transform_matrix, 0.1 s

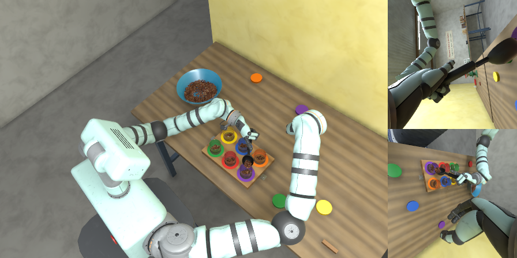R 617 -217 328, 61 -20 -77, -23 88 -41, 26, tips 13 20 104, 17 59 105, 4 59 105. L 565 -79 201, 56 -68 -47, 51 73 -45, 0, tips 55 -80 66, 19 -34 51, 4 -35 46. Base. Camera 58 -500 1292, 26 49 -83, 76 -63 -13
right matrix: -0.757 -0.231 0.612 0.617 -0.429 0.881 -0.198 -0.217 -0.493 -0.412 -0.766 0.328; gripper: 0.026; thumb: 0.013 0.020 0.104; index: 0.017 0.059 0.105; middle: 0.004 0.059 0.105
left matrix: -0.651 0.508 0.564 0.565 -0.017 0.733 -0.680 -0.079 -0.759 -0.453 -0.468 0.201; gripper: 0.000; thumb: 0.055 -0.080 0.066; index: 0.019 -0.034 0.051; middle: 0.004 -0.035 0.046
base: 0.000 0.000 0.000

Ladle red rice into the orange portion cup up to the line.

right matrix: -0.757 -0.231 0.612 0.616 -0.429 0.881 -0.199 -0.216 -0.493 -0.413 -0.766 0.328; thumb: 0.012 0.020 0.105
left matrix: -0.517 0.568 0.640 0.545 0.082 0.777 -0.624 -0.093 -0.852 -0.271 -0.448 0.209; thumb: 0.054 -0.080 0.067; index: 0.020 -0.036 0.048; middle: 0.004 -0.039 0.044
